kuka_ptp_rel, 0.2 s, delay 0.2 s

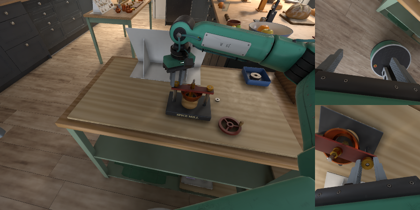R joints 95 42 -87 100 -85 96 -130, 595 -197 152, 0 0 -100, -15 99 0, 27. L joints 98 81 -80 121 100 -104 42, 436 420 191, 0 0 -100, 0 -100 0, 110. Torso joints 534. Base. Camera 133 -16 526, 68 -15 -72, -21 -98 0

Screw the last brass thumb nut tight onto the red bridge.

R: PTP_REL {A1 0.46, A2 -0.01, A3 -0.58, A4 -0.01, A5 0.32, A6 -0.32, A7 23.07}
R: GRIP(0.0)
